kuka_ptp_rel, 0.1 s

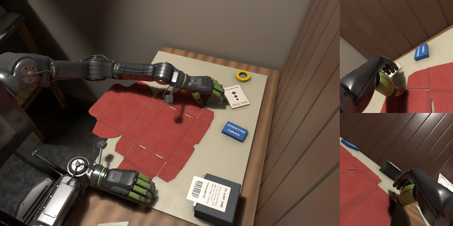R joints 55 1 -96 95 -25 -85 91, 489 141 32, 67 12 -73, 72 15 68, 15, tips 16 35 123, 21 65 125, 4 64 126, -12 65 122, -28 67 109. L joints 9 49 6 90 29 -42 21, 556 546 42, 43 15 -89, -84 -28 -46, 50, tips 14 -15 124, 21 -79 125, 4 -79 125, -12 -80 122, -28 -82 109. Torso joints 355. Base. Camera 714 -104 895, -27 51 -81, 91 42 -3

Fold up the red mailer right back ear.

R: PTP_REL {A1 0.15, A2 0.00, A3 0.23, A4 0.39, A5 0.20, A6 -0.25, A7 -0.35}
R: GRIP(44.5)
R: SET_thumb({thumb_x 0.0, thumb_y -1.2, thumb_z -0.9})
L: PTP_REL {A1 0.02, A2 0.25, A3 0.16, A4 0.44, A5 0.16, A6 -0.50, A7 0.12}
L: GRIP(58.1)
